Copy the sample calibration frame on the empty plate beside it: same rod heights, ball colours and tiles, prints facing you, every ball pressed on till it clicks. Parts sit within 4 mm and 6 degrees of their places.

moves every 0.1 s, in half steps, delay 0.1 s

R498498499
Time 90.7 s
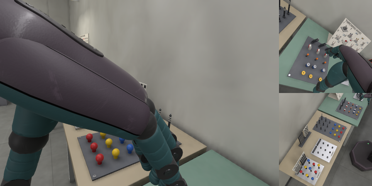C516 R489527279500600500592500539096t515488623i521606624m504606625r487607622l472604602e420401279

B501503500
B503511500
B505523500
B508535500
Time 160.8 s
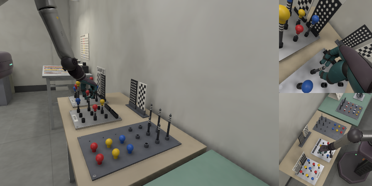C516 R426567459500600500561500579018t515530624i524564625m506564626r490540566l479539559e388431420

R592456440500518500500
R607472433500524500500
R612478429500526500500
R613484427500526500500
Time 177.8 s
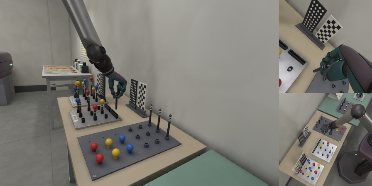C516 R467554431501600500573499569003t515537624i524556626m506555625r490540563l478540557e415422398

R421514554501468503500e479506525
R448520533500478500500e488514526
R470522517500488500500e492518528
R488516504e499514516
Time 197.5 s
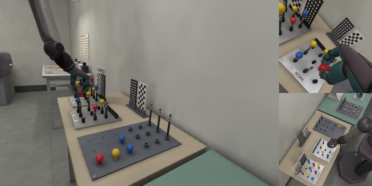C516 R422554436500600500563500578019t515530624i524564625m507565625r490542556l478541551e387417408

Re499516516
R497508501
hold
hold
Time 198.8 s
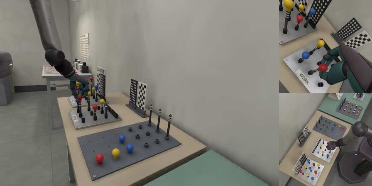C516 R421562438500600500562500579019t516530624i524564625m507565625r490543556l478541551e388424415

hold
R499508497
R499516497
R499520497
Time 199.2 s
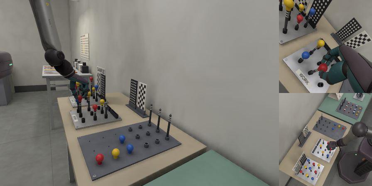C516 R421563438500600500562500579019t516530624i524564625m507565625r490543556l478541551e388425416

R498520496
R499520494
Rt501525491m499489496
hold
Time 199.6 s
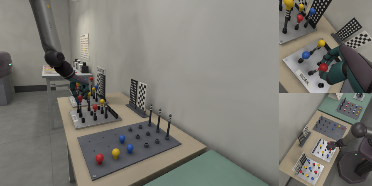C516 R421563438500600501562499579019t516530624i524564625m507565624r490543556l478541551e388426417

hold
R499506494t501513496i499493498m500494498
R499498494t501500500i500499500m501500500
R499496494t501498500i500502500m501502500
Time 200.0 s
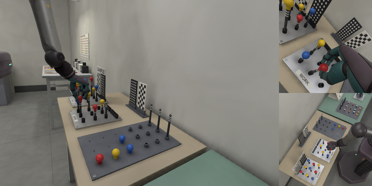C516 R421563438500600500562499579021t516529624i524564625m506565624r490543556l478541551e388426416

R499496497t500496500i500505500m500504500
Rt500493500i500509500m500508500r500499502l500499501
R499494497t499492500i499508500m500508501r500499504l500499504
R499478497t499495500i499504500m500504501l500499503
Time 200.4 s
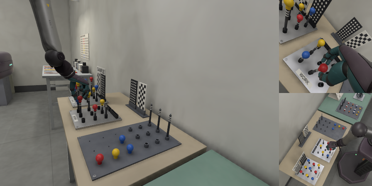C516 R421563438500600500562500579035t516522624i524572625m507573625r490542558l478540552e388425416

R505462492r500499506l501499506
R529458473l501499504
R557468451500502500500t500501500r500499505l501499504
R583484432500510500500r500499503
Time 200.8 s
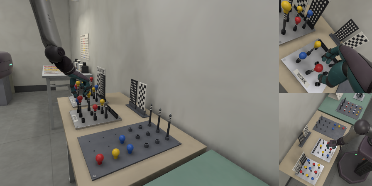C516 R425557434500600500562500579038t515520624i524573625m507573625r490541564l479539558e391420409

R597500422500522500500r500500502
R601510420500530500500r500500501l500500501
R602518418500532500500
R602522418500534500500
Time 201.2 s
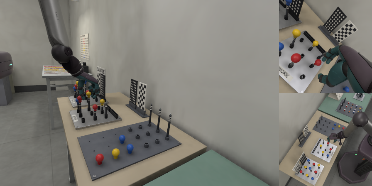C516 R442558421500600500572500569037t515521624i524573625m507573625r490540566l479539560e404421405

R602524418500534500500
R601526420500534500500e569534485
R599530418500534500500
R599534418500534500500
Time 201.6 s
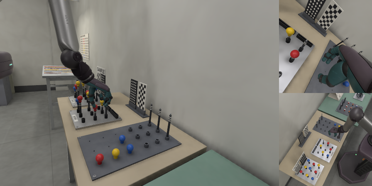C516 R459563408500600500585500553037t515521624i524573625m507573625r490540566l478539560e417426401

R599536418501534498500
R598538420501532498500
R593542424498532499500
R582544434498534499500
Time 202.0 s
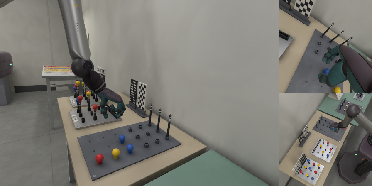C516 R476569394500600500593500536037t515521624i524573625m507573625r490540566l478539560e430434396

R565544446498532499500
R541538465501522498500
R522532481
hold
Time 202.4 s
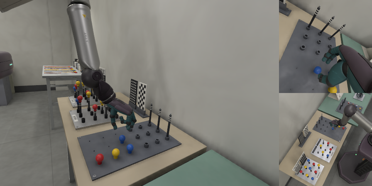C516 R485576387500600500598500522037t515521624i524573625m507573625r490540566l478539560e436442395

R500508496
hold
hold
R498522499
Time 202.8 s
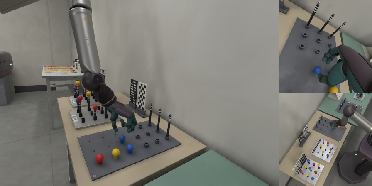C516 R485578387500600500598500521037t515521624i524573625m507573625r490540566l478539560e436443395

R498544499t500499500e510546521
R498554499t500506499i500497499m500497499r500500499l500500499
R499544497t500502500i500498500m500498500r500500501l501500500
R498526496t500508499i500496500m500496499r500500499l501500499
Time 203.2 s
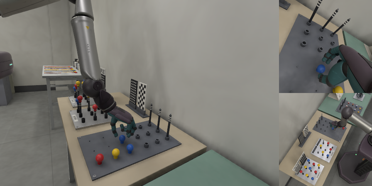C516 R486585387500600500598500521032t515524624i524571625m507571625r490540566l478539559e438451398

Rt500498501i500501501m500500501r500500501l501500500
Rt500507499i500497499m500496499r500500499l500500499
R498500499t500501501i500495500m500496501r500500501l500500501
Rt500503500i500495500m500495500
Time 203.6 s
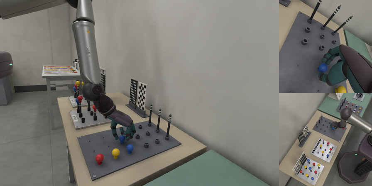C516 R485587387500600500598500521025t515528624i524568625m507568625r490540566l479539559e439452398

Rt500502501m500496501
Rt500498500i500501500
Rt500508498i500496499m500496498r500500499l500500499
Rt501518494i499491497m499492496r500500497l500500497
Rl501500497
Ri499492498m499492497r500500497
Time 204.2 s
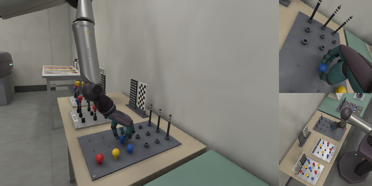C516 R485587387500600500598500521021t515529624i524565625m506565625r490540565l479539558e439453399

Rt502517495r500500497l501501497
hold
Ri498491498r500500497
Rt502518495m500491497r500500497l500500498
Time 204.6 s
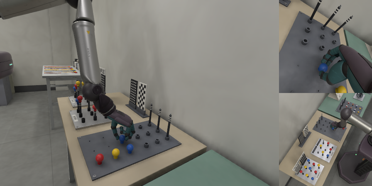C516 R485587387500600500598500521020t515529624i524565625m506565625r490540561l479540555e439453399

R498496499t502519494l500500498
R498478499i499490497r500501497l500500498
R495456504l500501498
R484434525t502520493m500490496r500501498
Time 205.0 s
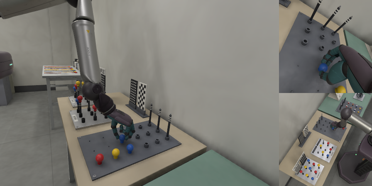C516 R485584387500600500598500521020t515530624i524565625m506565625r490541558l479540552e438450398

R470422552r500501498
R455420578t502521493i498489497l500501499
R447422594i498489496m500489496r499501499
R441430604t502523492i498488496m500489495r499502499
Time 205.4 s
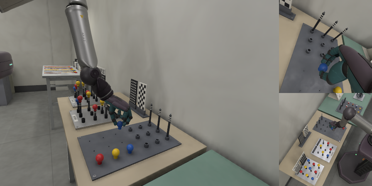C516 R479571398500600500598500521020t515530624i524565625m506565625r490542556l478541551e426437403

R439434608
R437440610
R436442611
R435448613
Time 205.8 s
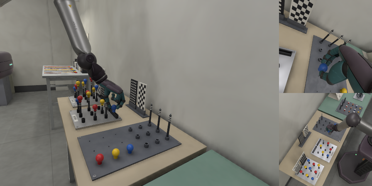C516 R469560417500600500598500521020t515530624i524564625m507565625r490543556l478542551e405429412

R435454613
R441468604
R449484588
R466502557
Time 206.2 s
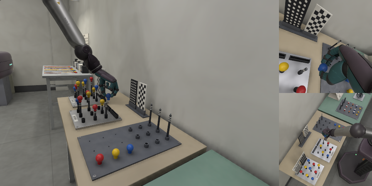C516 R459554436500600500598500521020t515530624i524564625m507565625r490543556l478542551e385429419

R482514529
R495514508
hold
hold
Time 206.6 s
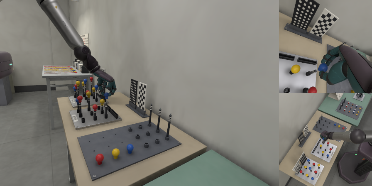C516 R457556440500600500598500521020t515530624i524564625m507565625r490543556l478542551e381432422

hold
R497512498
R495526497
R497532498
R498526496
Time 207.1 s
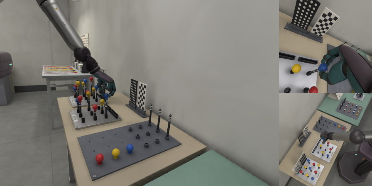C516 R456559440500600500598500521020t515530624i524564625m507565625r490543556l478542551e382435424

R499514497
hold
hold
hold
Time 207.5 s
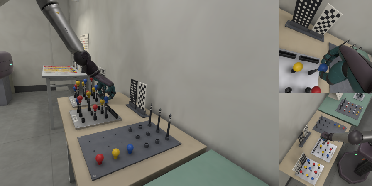C516 R456562440500600500598500521020t515530624i524564625m507565625r490543556l478542551e383436425

R499508497
R499516497
R499520497
R498520496
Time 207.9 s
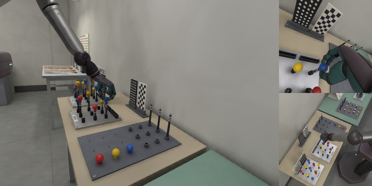C516 R456563440501600501598499521020t515530624i524564625m507565624r490543556l478542551e383437425

R496520495
R496518495
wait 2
R496506495t501512497i499494499m500494499
R496498495t500501500i500500501m500499500
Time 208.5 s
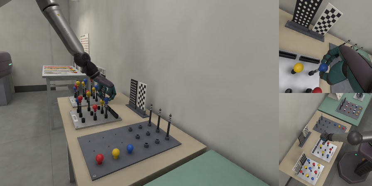C516 R456563440501600501598499521020t515530624i524564625m507565624r490543556l478542551e383437425

R497496493t500498500i500502500m500502500
Rt500496500i500504500m500504500
R499498494t500493500i500507499m500507500r500499502l500499501
R499494497t500493500i500507500m500508500r501496503l501497503
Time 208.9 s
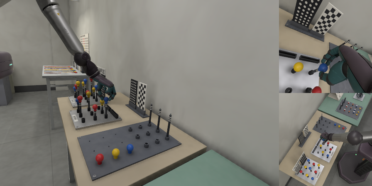C516 R456563440500600500598500521026t515526624i524567625m507568625r490543556l478542551e383437425

R499476497t500495500i500504500m500504500r500499505l501498505
R507458497t500505500i500496500m500496500r500498509l501499508
R534444491t500505500i500495500m500490500r500500507l500500506
R567444484i500495500
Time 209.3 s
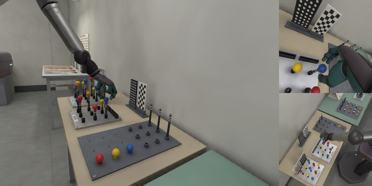C516 R457559440500600500598500522032t515523624i524570625m507571625r490540563l479539557e383433423

R601452479t500504500i500496500m500496500
R619462476i500495500m500498500
R628472474
R631478472t500499500i499500500m499500500
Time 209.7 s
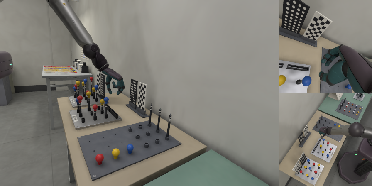C516 R473551437500600500598500521021t515528624i524565625m507564625r490540566l478539560e398428415

R633484470t501506498i499497499m499497499r500500499l500500499
R633490470t500502500i500499500m500500501r500500501l501500500
R633498470t501508498i500496499m500497499r500500499l500500499
R629504473t501514496i499493498m500494498r500500497l501500498
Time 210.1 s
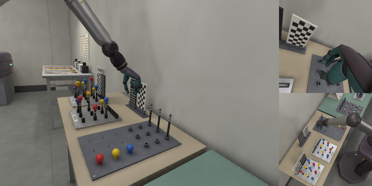C516 R496549432500600500598500522016t515531623i523562625m506563625r490540566l479539559e416431406

R615512476t500497501i500501500m500501500r500500501l500500501
R594520479t500502500i500499500m500499500r499500500l501500500
R559524485t499491503i501505502m500504502r500500502l500500502
R531524492m500502501
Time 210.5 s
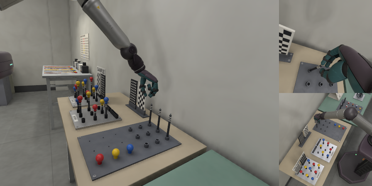C516 R516552429500600500598500522010t516535623i523560624m506561624r490540565l479539559e429439400

R509518496
hold
hold
hold
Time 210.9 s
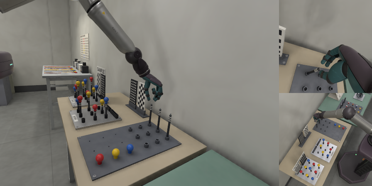C516 R518555428500600500598500522017t515531624i524563626m506563625r490540566l479539560e431441400

R498538496
R498574496t500501500i500499500
R498586496t500505499i500497499m500498499r500500499l500500499
R499562497t500501500i500499500m501500500r499500500l500500499
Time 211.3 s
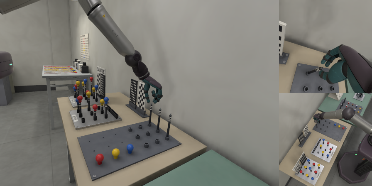C516 R518562428500600500598500522017t515531624i524563626m506563625r490540566l479539560e434448402

R499530497t500504499i500498499m500498499r500500499
Rt500504499i500498499m500498499r500500497l501500497
hold
Rt500501501i500497501m500497501r500500501l500500501
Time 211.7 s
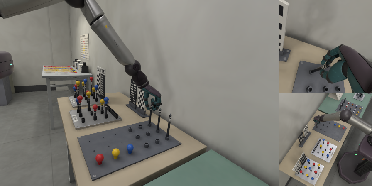C516 R518568428500600500598500521009t515536623i524560624m506561624r490540564l479539558e435451403

Rt500500501i500499501r500500503
Rt500500501i500498501m500497501
Rt500503500i500495500m500495500
Rt500504500m500495500
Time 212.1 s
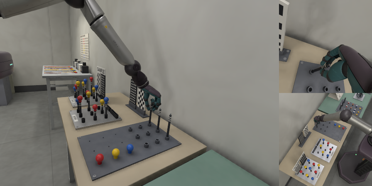C516 R518568428500600500598500521006t515536624i524558625m506558625r490540566l478539559e435451403

Ri500494500m500495500
Rt500501499i500498499m500500499
Rt501505498i499497498m500498498r500500498l501500499
Rt501507497r500500497l501500497
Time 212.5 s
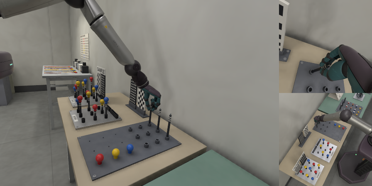C516 R518568428500600500598500521002t515537624i524554626m506555625r490540566l478539559e435451403

Rt501507498m500497499
Ri499497499r500500497
Rr500500497l500500498
Ri499496499l500500498
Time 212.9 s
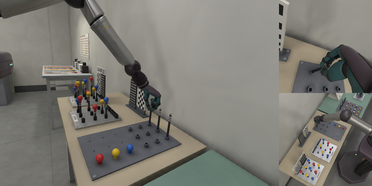C516 R518568428500600500598500521001t515538624i524555625m506555625r490540562l479539557e435451403

Rr500500497l500500498
R498496499t500505499r500501498l500501498
R498480499t500504499i499497499m500498499
R496460500t500503499i499498499l500501500
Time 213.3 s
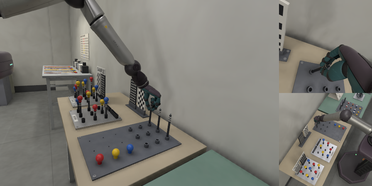C516 R518568428500600500598500521001t515538624i524554625m507555625r490541559l479540554e434450403

R479440508r499501501
R455430519t501502500m500499500l500500501
R426436534500492500500i500498500r500500502l500500502
R406446544500482500500i500499500
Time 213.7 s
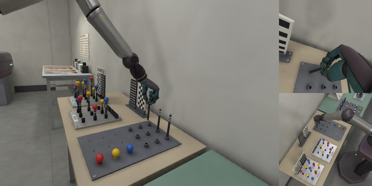C516 R512557431500600501597499522003t515537625i524555625m507555625r490541560l478540555e428441404

R393458548499474502500r500500502
R389466552499470502500l501499501
R387470554499470502500r500500501
R387472554500470500500t500502499
